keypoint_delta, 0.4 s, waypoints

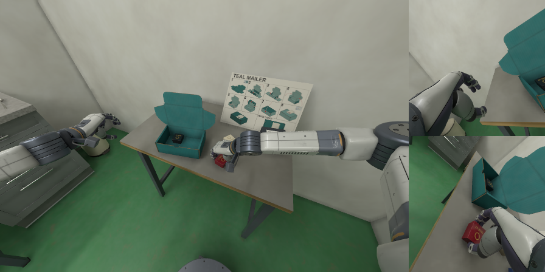R 80 517 386, 11 98 14, -80 0 60, 45, tips 15 18 124, 23 79 125, 6 78 125, -10 40 63, -21 40 57. L -374 369 433, 12 82 55, 0 56 -83, 43, tips 15 -18 125, 24 -76 126, 6 -76 126, -10 -40 67, -22 -39 59. Base. Head 0 43. Camera 1342, 0 68 73, 100 0 0

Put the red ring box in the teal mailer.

R500482500488500509512500491t501513497i500494499m500491498r500500496l501501497 L500500500500498503500503496t500500500i500500500m500499501r500500500l500500500 B500500500
